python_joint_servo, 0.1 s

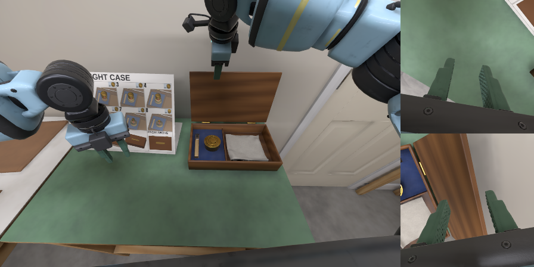R joints 134 17 -91 71 81 -86 -30, 665 -101 287, 47 -5 -88, 88 -10 47, 50. L joints 125 48 -93 117 98 -91 90, 439 205 150, 0 1 -100, 35 -94 -1, 35. Torso joints 417. Base. Camera 188 -7 484, 68 -6 -73, -8 -100 0
right.servo_j([2.336, 0.298, -1.590, 1.238, 1.410, -1.496, -0.523])
right.gripper.move(0.050)
left.servo_j([2.189, 0.840, -1.624, 2.046, 1.709, -1.591, 1.565])
left.gripper.move(0.035)
torso.move(0.417)
base.move(0.000, 0.000, 0.000)

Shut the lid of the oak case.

right.servo_j([2.297, 0.291, -1.600, 1.211, 1.377, -1.453, -0.543])
